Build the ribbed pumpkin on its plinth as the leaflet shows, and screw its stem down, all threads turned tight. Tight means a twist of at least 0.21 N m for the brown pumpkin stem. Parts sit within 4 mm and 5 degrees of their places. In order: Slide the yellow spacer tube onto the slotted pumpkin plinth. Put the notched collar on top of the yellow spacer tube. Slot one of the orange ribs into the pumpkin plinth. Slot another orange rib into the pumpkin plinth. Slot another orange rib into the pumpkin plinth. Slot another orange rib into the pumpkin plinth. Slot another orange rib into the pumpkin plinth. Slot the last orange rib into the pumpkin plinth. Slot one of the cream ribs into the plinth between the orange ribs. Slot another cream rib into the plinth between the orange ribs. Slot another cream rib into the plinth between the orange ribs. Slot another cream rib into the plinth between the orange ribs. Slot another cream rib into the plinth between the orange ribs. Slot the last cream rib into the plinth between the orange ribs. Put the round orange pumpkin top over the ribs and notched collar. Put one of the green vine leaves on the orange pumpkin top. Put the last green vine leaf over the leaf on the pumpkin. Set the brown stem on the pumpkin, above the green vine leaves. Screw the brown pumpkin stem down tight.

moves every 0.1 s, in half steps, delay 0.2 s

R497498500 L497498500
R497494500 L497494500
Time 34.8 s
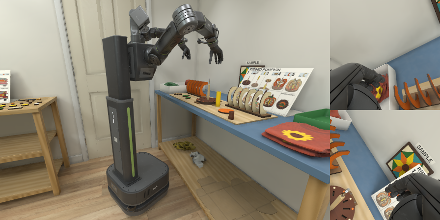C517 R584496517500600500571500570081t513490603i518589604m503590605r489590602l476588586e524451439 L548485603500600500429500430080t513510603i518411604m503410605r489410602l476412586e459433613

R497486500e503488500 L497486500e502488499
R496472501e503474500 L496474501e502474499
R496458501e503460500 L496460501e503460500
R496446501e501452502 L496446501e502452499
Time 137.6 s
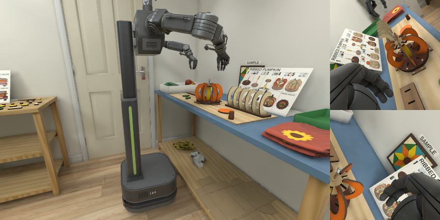C517 R593507509500600500568500574044t513511604i520568605m505568606r491534555l482533550e543461425 L564506612500600500441500581018t513476604i520445606m506446605r492466555l482467550e484445656

R510512497500480500500t500508500i500492500m500491500
R524528494501460502500t500506500i500493500m500493500
R534540491501442502500t500506499i500497500m500497499l501500499
R541548491502430503500t500501500i500498500m500498500l501500500
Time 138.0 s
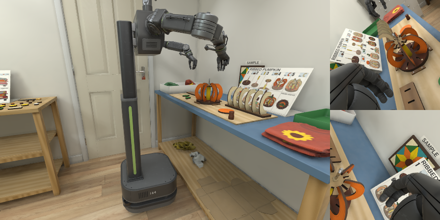C517 R594507509500600500564500577039t513513604i520565605m505565606r491534555l482533550e543462425 L563506612500600500441500581018t513476604i520445606m506446605r492466555l482467550e484445656

R547552492501424502500t500503500i500495500m500495500
R548554493501422502500t500503500m500495500
R546552494501420502500t500504500
R544550494501422502500t500501500
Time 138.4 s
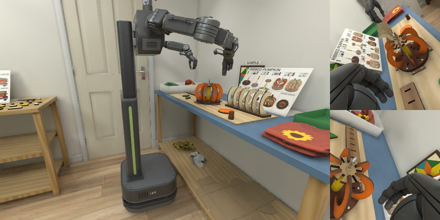C517 R601516508497600500530501596029t513518604i520560605m505560605r491534555l482533550e547465431 L564506612500600500441500581018t513476604i520445606m506446605r492466555l482467550e484445656

R539548495501426502500t500508499i499496499m500496499r500500499l500500499e554510602
R529538495500442500500t500501500i500499500m500499500r501500500e550490588
R522524496499460498500t500504499i500498499m500498499e538484569
R511510494497478500500t500498501i500502501m500502501r500500501
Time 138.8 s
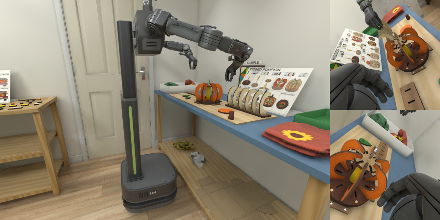C517 R609526506495600499482500598021t513522604i520555605m505556605r491534555l482533550e556470446 L564506612500600500441500581018t513476604i520445606m506446605r492466555l482467550e484445656

Rl500500501
hold
hold
hold
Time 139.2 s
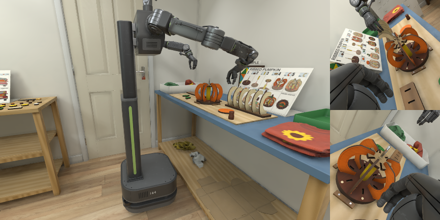C517 R612529506495600498464500593019t513523604i520555606m505555605r492534556l482532550e561468454 L564506612500600500441500581018t513476604i520445606m506446605r492466555l482467550e483445656

R500512500
R500526500e502502516
R499544498e503508523
R498552497t500504500i500496500m500496500e502514526
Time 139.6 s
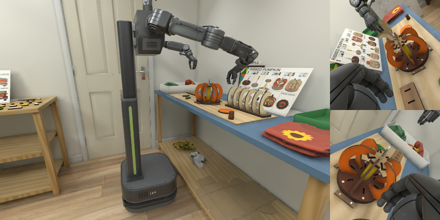C517 R612529506495600498464500593021t513523605i520556606m505556606r492534556l482533550e561468455 L564506612500600500441500581018t513476604i520445606m506446605r492466555l482467550e483445656

R499550496t500506500i500493500m500494500
R498542497t500506500
R498526497t500506500i500493500m500494500
Rt500505500i500493500m500494500
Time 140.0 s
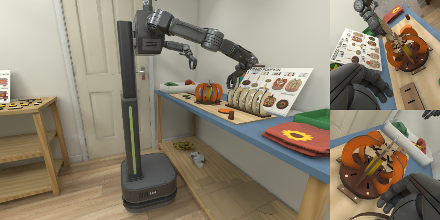C517 R613538506495600498464500593015t513526605i520553606m505553606r492534556l482533550e561471459 L564507612500600500441500581018t513476604i520445606m506446605r492466555l482467550e483445656

Rt500506499i500493499m500494499
Rt500503500i500496499m500494500
R497500500t501515494i498491496m500494496r500500499l500500499
Rt504529485i496485493m499488492r500500497l501500498
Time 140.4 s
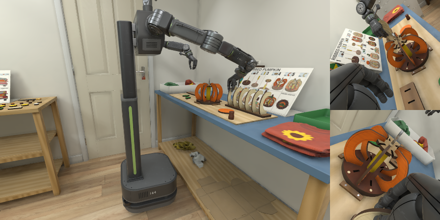C517 R613541505495600498464500593003t513530605i520546607m505547606r492534556l482533550e561472460 L564506612500600500441500581018t513476604i520445606m506446605r492466555l482467550e483445656

Rt506539475i495481490m499484488
R497496500t506537476l501500498
R497488500t506537477i494480490r500500498l501500498
R497474500m500483490r500500498
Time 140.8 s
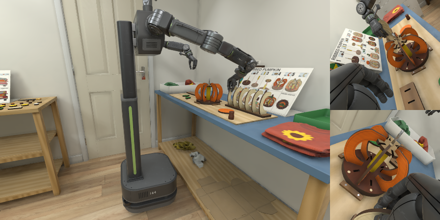C517 R613542505495600498464500593000t513532604i521544606m503545605r492534554l483533549e561472461 L564506612500600500441500581018t513476604i520445606m506446605r492466555l482467550e483445656

R499456498r500500498l500500498
R500438500
R507414502i494480489m499483489r500500498l500500498e508450481
R512392506e519428488
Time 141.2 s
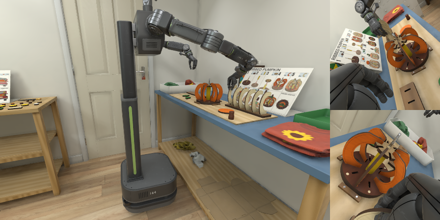C517 R613538506495600498464500593000t513533604i520545606m505545605r492533552l483533547e561471458 L564506612500600500441500581018t513476604i520445606m506446605r492466555l482467550e483445656

R519376508e519412495
R520368510r500501498l500501499e522410506
R520364510500502500500e516412508
R518364514500506500500e515418513
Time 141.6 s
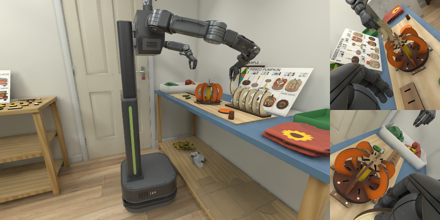C517 R615520507496600498464501593000t513533604i521544606m505546605r492533550l482533545e564460455 L564506612500600500441500581018t513476604i520445606m506446605r492466555l482467550e483445656

R514368525502516499500e506426505
R507376538503530500500t506536477r500501499l500501499e502440499
R493404553503550500500e491450479
R480436566502566499500e487466467
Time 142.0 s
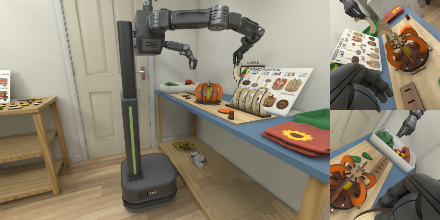C517 R619497509496600498468501595000t513533604i521544606m505546605r492534548l482534544e566444455 L564507612500600500441500581018t513476604i520445606m506446605r492466555l482467550e483445656

R471466573503576498500e486474465
R468484576505578496500i494480489r499501499l500501499e486472473
R465496575505578496500e490458490
R462498575504578495500e495448506
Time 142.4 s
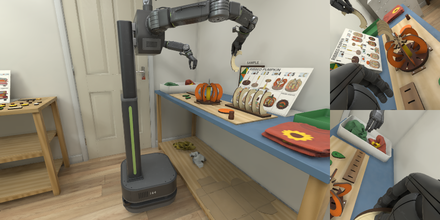C517 R617483520496600499504501600000t513533604i521544606m505546605r492535548l482535543e563436450 L564506612500600500441500581018t513476604i520445606m506446605r492466555l482467550e484445656

R462500575502578496500e500438530
R460498576502578496500
R462498578502578496500
R463498577504580495500
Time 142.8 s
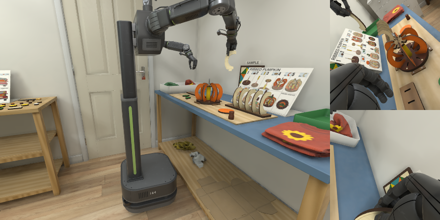C517 R612483534499600501550500587000t512533604i520545606m505546605r491536547l482535542e562428450 L564506612500600500441500581018t513476604i520445606m506446605r492466555l482467550e484445656

R466496577504580495500
R468496576501580494500
R465500575499580496500e506478635
R464510574499578496500e497482646
